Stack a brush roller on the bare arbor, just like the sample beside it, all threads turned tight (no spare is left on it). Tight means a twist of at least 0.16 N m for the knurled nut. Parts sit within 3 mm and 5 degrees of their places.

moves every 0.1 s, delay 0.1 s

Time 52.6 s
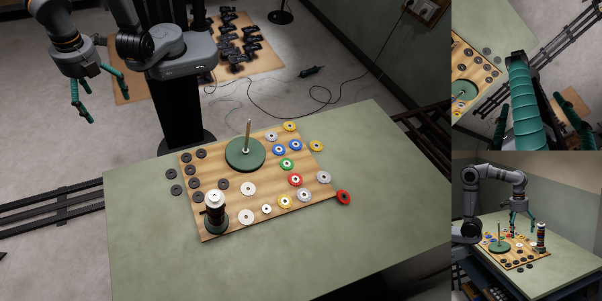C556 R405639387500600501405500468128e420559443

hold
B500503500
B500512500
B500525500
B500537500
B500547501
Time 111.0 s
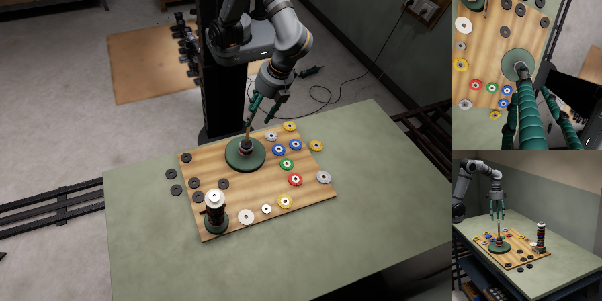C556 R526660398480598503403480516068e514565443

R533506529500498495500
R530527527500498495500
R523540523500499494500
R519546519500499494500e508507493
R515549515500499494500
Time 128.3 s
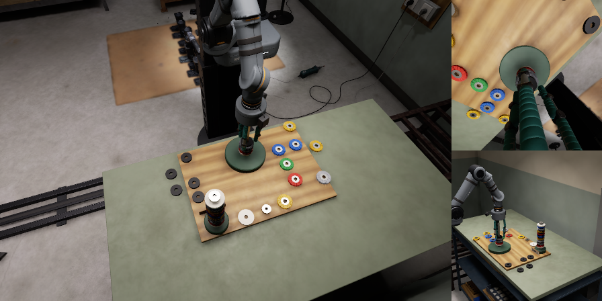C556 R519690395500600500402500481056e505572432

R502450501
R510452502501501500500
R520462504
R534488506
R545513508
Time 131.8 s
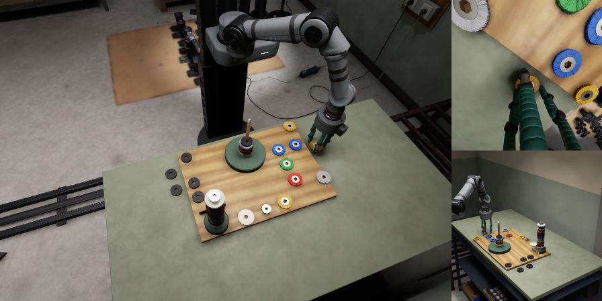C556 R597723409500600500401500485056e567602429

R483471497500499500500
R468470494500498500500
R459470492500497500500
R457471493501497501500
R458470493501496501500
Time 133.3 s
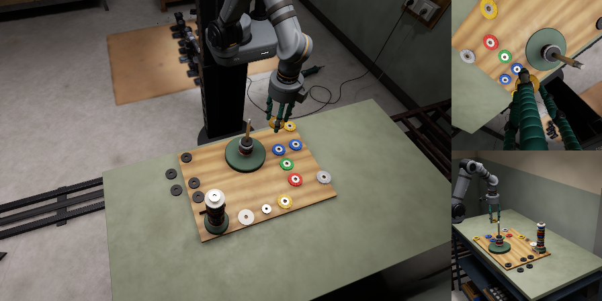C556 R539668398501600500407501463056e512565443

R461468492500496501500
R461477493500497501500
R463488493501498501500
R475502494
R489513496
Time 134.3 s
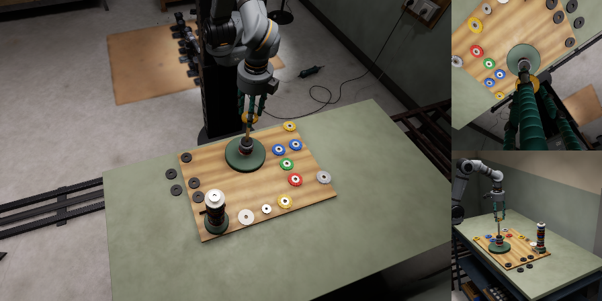C556 R519662395500600500409500459056e501564446

R500502500
R500503500499499500500
R500504499
R500504499
R500505500
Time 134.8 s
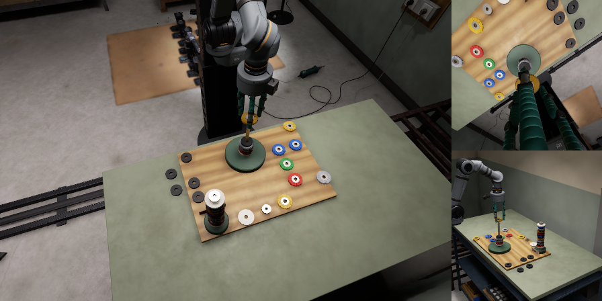C556 R519663395500600500409500458056e501564445

R500506500
R499506501
R500505500
R500505500
R500505500
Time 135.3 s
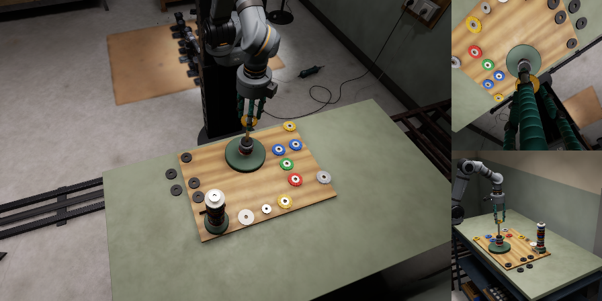C556 R519666395500600500409500458056e501565444

R500505500
R500505500
R500504500
hold
hold
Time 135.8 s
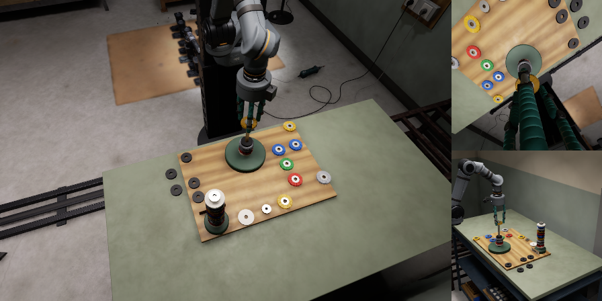C556 R519669395500600500409500458056e502565443

hold
R500511499
R500523499e500508488
R500535499
R500542499
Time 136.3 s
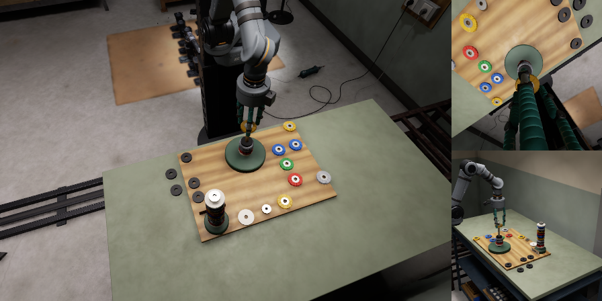C556 R519680395500600500409500458056e502568439

R500540499
R500533499
R500522499
R500514499500500500511
hold
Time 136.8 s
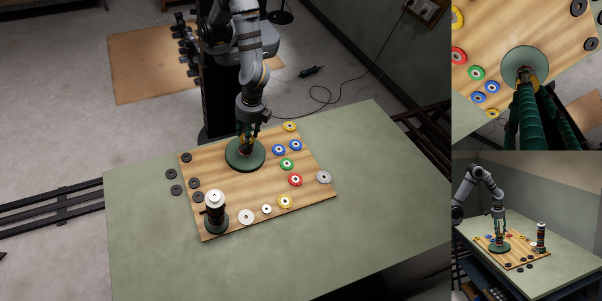C556 R519694395500600500409500458058e505574430

hold
hold
R500500501
hold
hold
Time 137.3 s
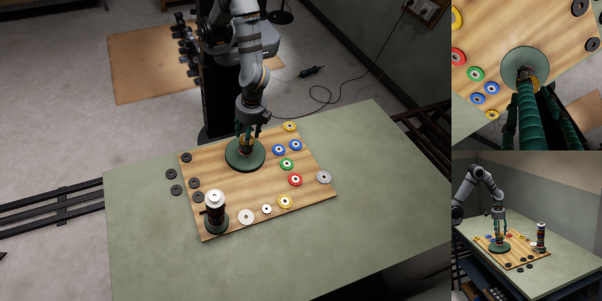C556 R519694395500600500409500458068e506574430

hold
R500487500500501500500
R500472500
R500459501500501500500
R500451501500502500488
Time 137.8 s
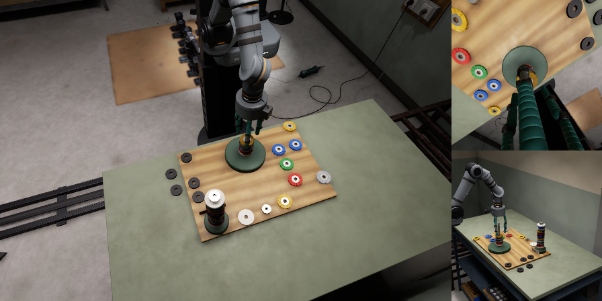C556 R519684395500600499409500459068e503569436

R500447500501503500500
R498447500501503500500
R491451500501503501500
R481459499501503501500
R466479498501504500500
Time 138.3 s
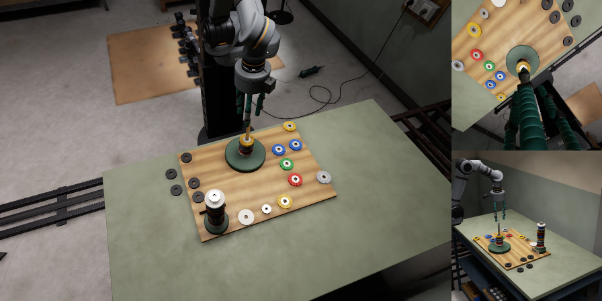C556 R515657395500600499406500465056e498563448

R453499497501505500500
R449514497500505500500
R451523497500504501500
R456530498500504501500
R460534498500504500500
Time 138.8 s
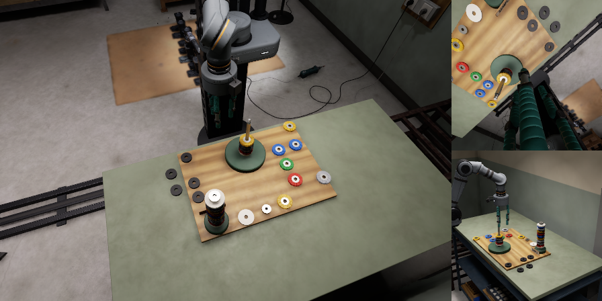C556 R490664393500600500404500472056e487564446

R463537498500504500500
R465540498499505501500
R468542498499504501500
R470543498499504501500
R472545498499504500500
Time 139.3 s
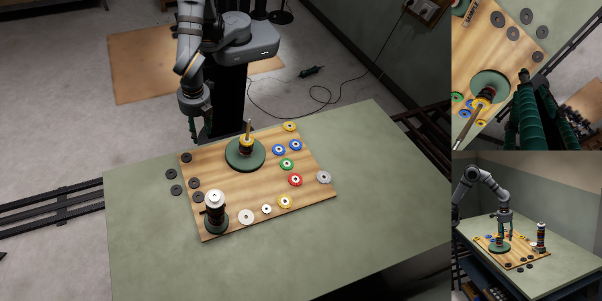C556 R471687393500600501402500480056e477572435

R473545498499503500500e477526479
R475543498499502501500
R479540498499502501500
R485531498
R490520499
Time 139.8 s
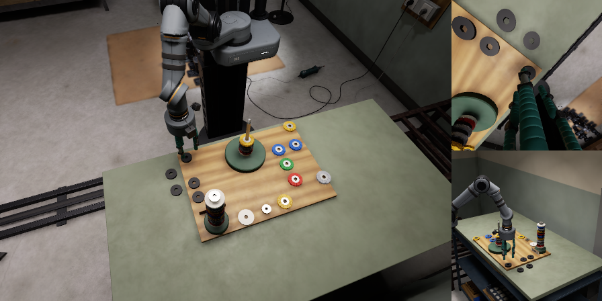C556 R458710392500600501401500484056e467586424

R495510500
hold
hold
hold
R501511500
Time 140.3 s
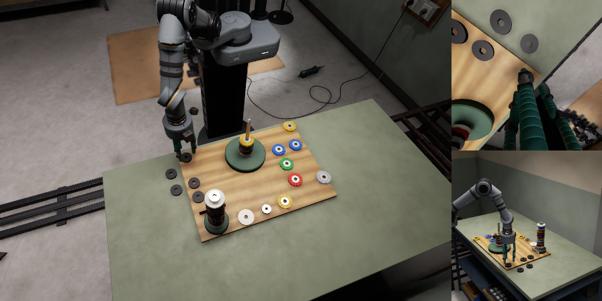C556 R458712392500600500401500484056e466588423

R501521500
R501521500
R500514500500501500484
R500507500
R500503500
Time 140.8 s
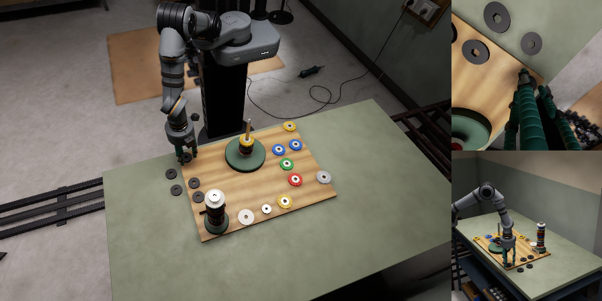C556 R458720392500600500401500485049e465594419

hold
hold
R500490500
R501478500500499500493
R507466501500499500504
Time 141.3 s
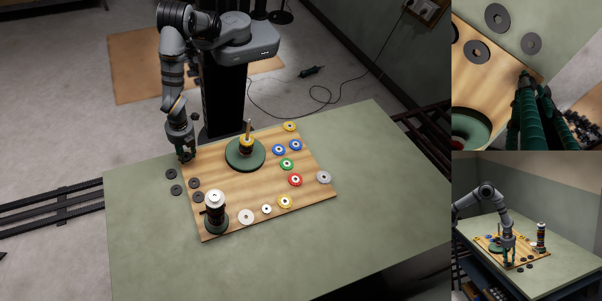C556 R458714392500600500401500484045e465591421

R514458501500499500500
R521455501
R526456502501498500500
R531459502501497500500
R534461502501497499500
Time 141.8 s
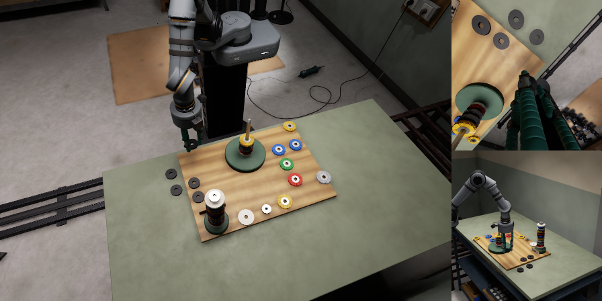C556 R471690392500600499402499481045e476575433

R536463502501497499500
R538464503501497500500
R539465503501497500500
R540466502501497500500
R540466502501497499500
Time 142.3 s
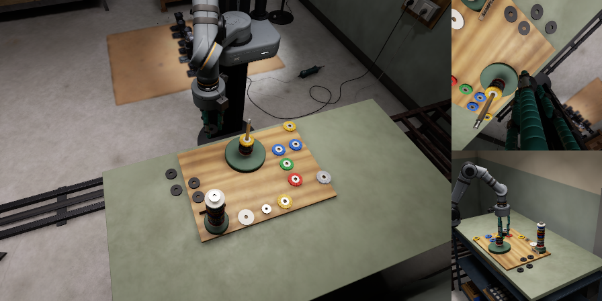C556 R490672393500600499403499476045e487566443

R541467502501497499500
R542468502501497500500
R543472502501497500500
R542484502
R538497502
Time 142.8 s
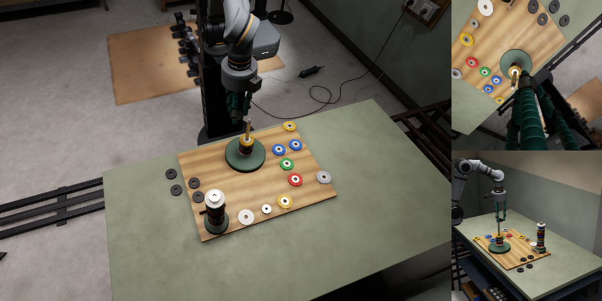C556 R512657395500600500404500471045e498563448

R525508501500499500500e509503494
R511514500
R502511500
hold
hold
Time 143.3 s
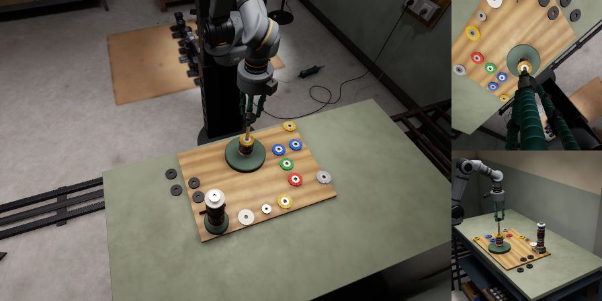C556 R519662395500600500404500470045e500564446

hold
hold
R500502500
R500503500
R500505500
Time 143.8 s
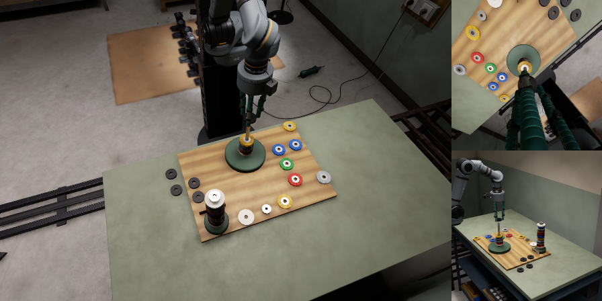C556 R519662395500600500405500470045e501564446

R500505500
R500505500
R500505500
R500506500
R499506500
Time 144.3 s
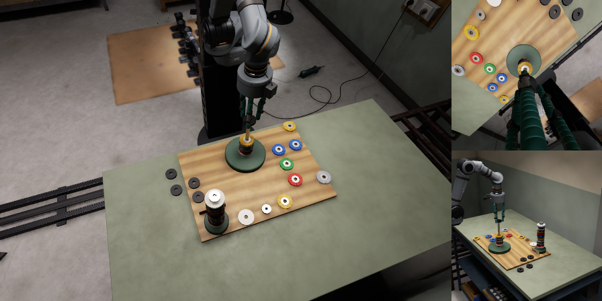C556 R519666395500600500404500470045e501564445

R499506500
R500505500
R500505500
R500505500
hold
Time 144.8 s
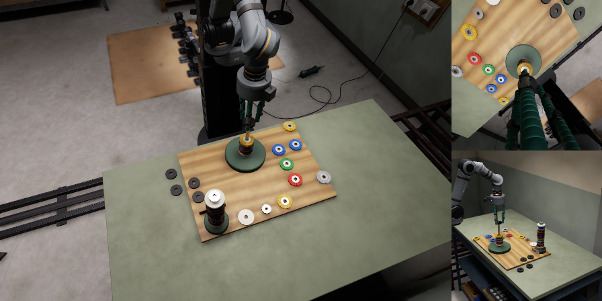C556 R519669395500600500405500470045e501565443

hold
hold
R500509500
R500521500
R500532499
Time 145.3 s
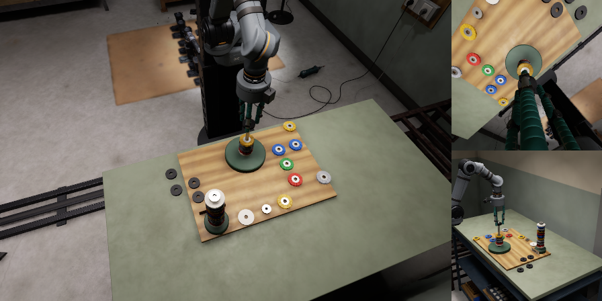C556 R519675395500600500404500470045e502566441

R501538499
R500536499
R500530499
R500520499
R500512499500500500510
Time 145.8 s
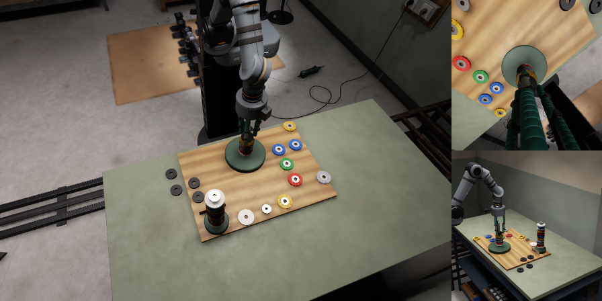C556 R519690395500600499405500470045e505572432

hold
R500502500
hold
hold
hold
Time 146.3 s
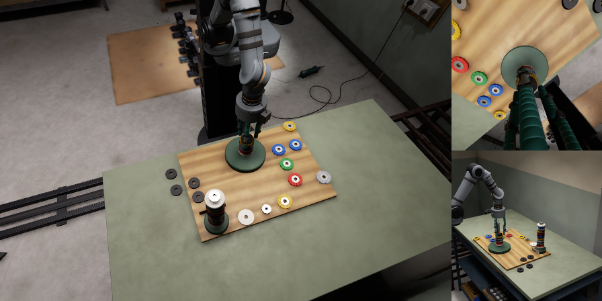C556 R519692395500600500404500470055e506573431

hold
R500486500
R500471500500501500500
R500458501500503500500
R502454501501505500512
R513468502501506500500
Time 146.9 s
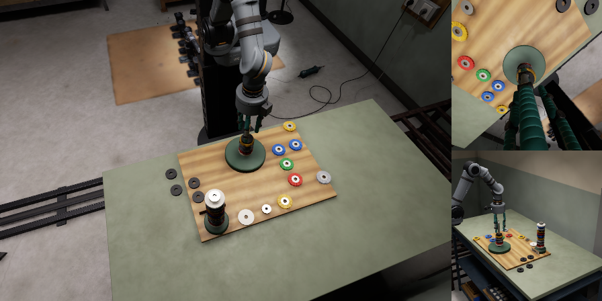C556 R519678395500600499404500473055e503566440

R524489504501507500500
R531515506501508500500
R532535506500508500500
R530544505500508500500
R530545506500508500500
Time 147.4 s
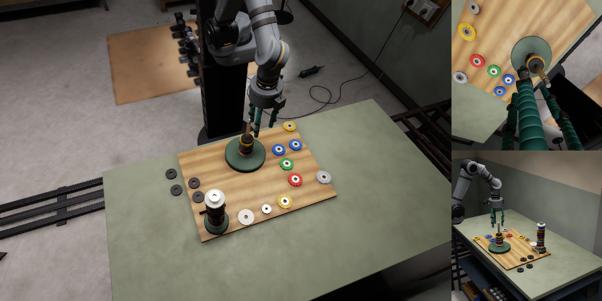C556 R534685397500600500401500489067e514570435

R531544507500507500500
R532543506499507500500
R531540506499506499500e531526485
R529536505499504499500
R523527504499502499500
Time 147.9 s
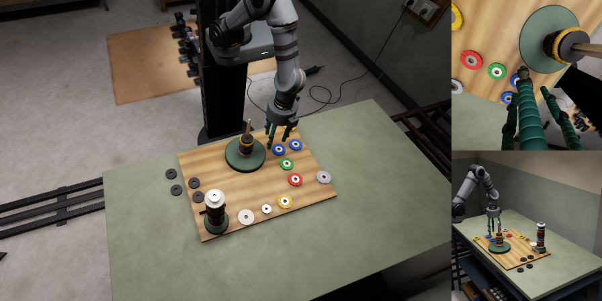C556 R550707401499600500400499501067e532583425

R518517503
R509508502500500499500
R502502501
hold
R500500500
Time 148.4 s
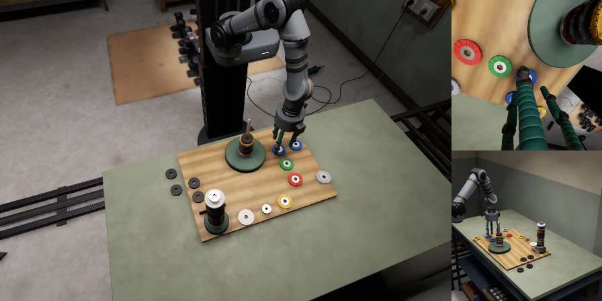C556 R555712402500600500400500501067e537586424

R501502500
R500511500
R499520500
R499520500
R500514500499501500484
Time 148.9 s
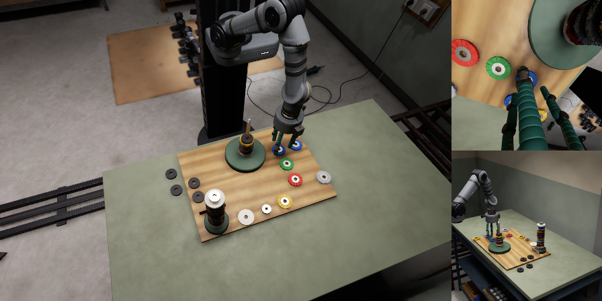C556 R555717402500600501400500501067e539591421

R500508500
hold
hold
hold
R500500500
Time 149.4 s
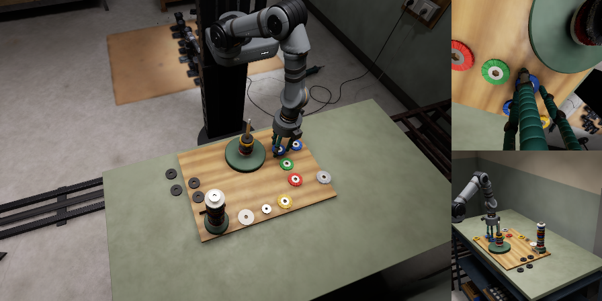C556 R555721402500600500400500502057e540592421

R500500500500500500493
R500500500500500500504
hold
hold
R500490500
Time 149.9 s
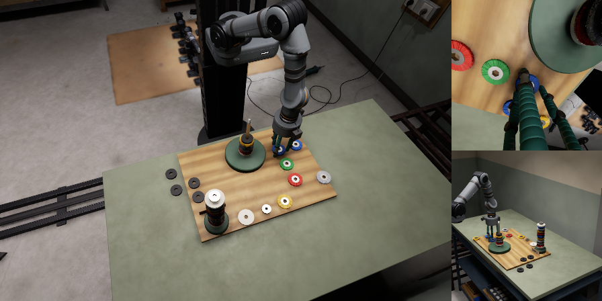C556 R555721402500600500400500502057e540592421

R500478500
R498465500501501500500
R496457500501503500500
R495452499501506500500
R494450499500508501500
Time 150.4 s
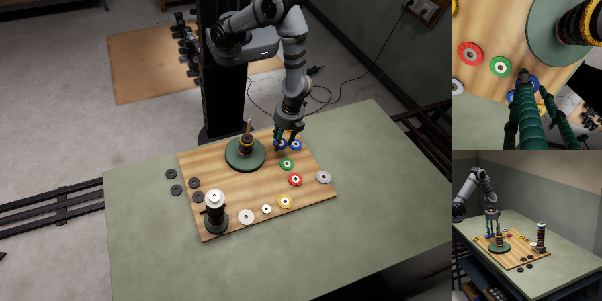C556 R554701401501600500400501507057e532579429

R492450499500509501500
R489450499501509501500
R485452498501510500500
R481454496501510500500
R474458495501510501500
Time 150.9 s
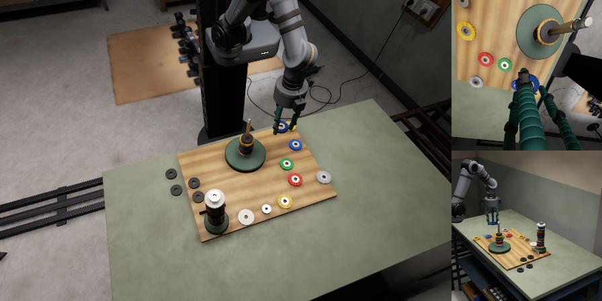C556 R548677400501600499403501523057e519566441

R469461493501510501500
R463468492501510501500
R458475492501509501500
R457485491500507501500
R461495492500505500500
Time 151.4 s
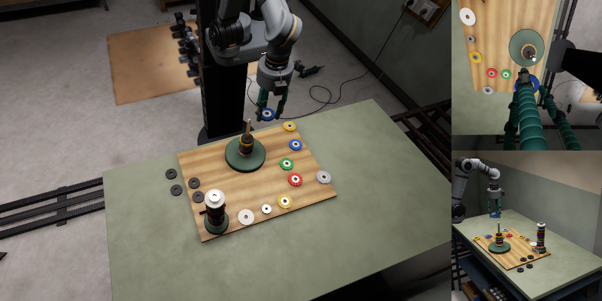C556 R529659397500600500408500539057e506563448

R474506494500503500500
R487512497
R496510499
hold
hold
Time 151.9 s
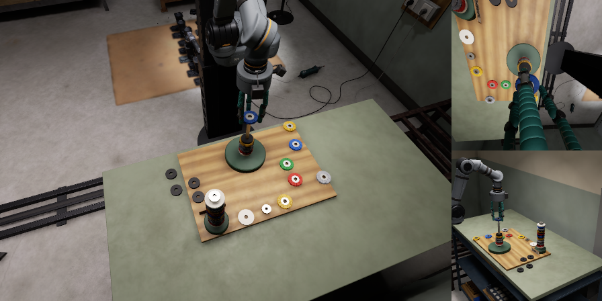C556 R519662395500600500410500543057e503563446

hold
hold
R500501500
R500502500500499501500
R500504500
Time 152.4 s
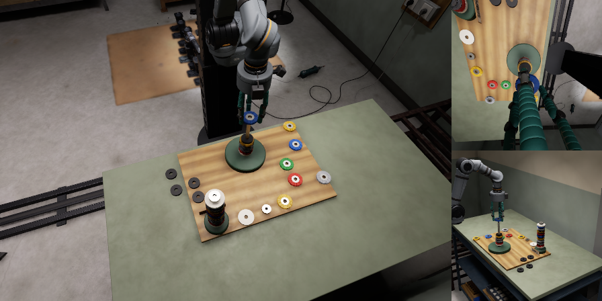C556 R519662395500600500409500542057e503563446

R500505500500500500500e497502497
R500506500
R499505500
R500505500
R501506500
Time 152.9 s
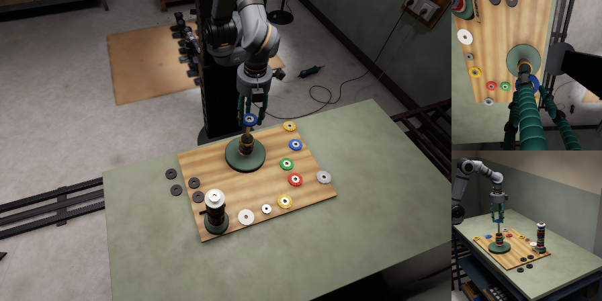C556 R519665395500600500409500542057e502564445

R500506500
R500505500
R500505500
R500505500
R500504500
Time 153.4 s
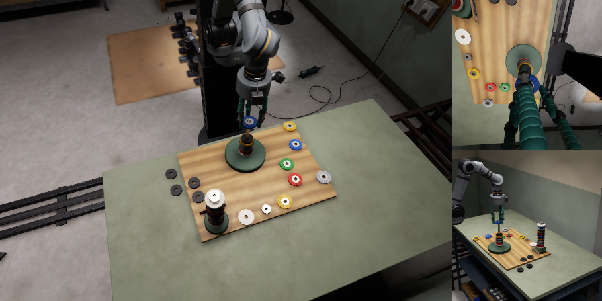C556 R519668395500600500409500542057e503565443

hold
hold
R500508500
R500519500
R500529499
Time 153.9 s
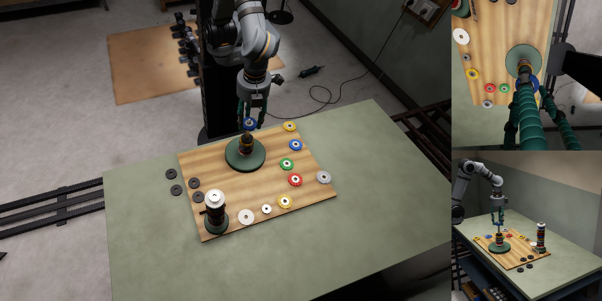C556 R519673395500600500409500542057e503566441

R500534499
R500532499
R500526500
R500518500
R500511499500500500510
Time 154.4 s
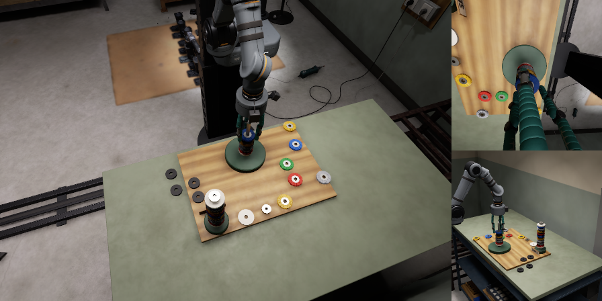C556 R519688395500600500409500542057e506570433

R500505500
hold
hold
R500500500
hold
hold
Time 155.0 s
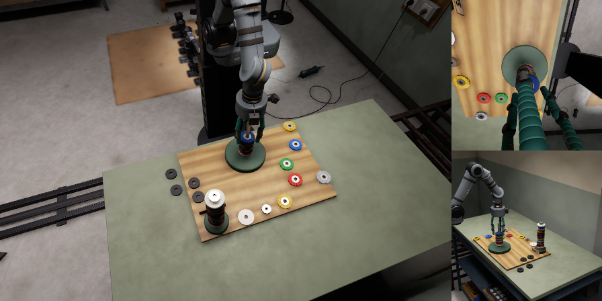C556 R519690395500600500409500542067e506571432

R500486500
R500470500500501500488
R500457500
R497453498500502500500
R482472489501503500500
